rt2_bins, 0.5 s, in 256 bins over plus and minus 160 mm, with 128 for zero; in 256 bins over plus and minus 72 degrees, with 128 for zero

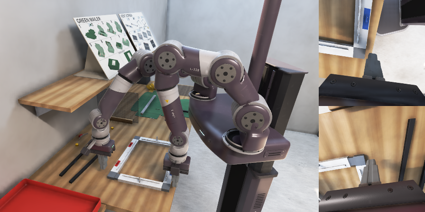R 531 -18 54, -1 1 -100, 91 -41 -1, 0. L 251 106 44, -1 0 -100, -91 41 1, 0. Base. Camera 448 704 681, -18 -88 -44, -98 18 4

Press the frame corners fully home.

0 128 128 120 128 128 128 255 128 128 126 128 128 128 255 128 128 128
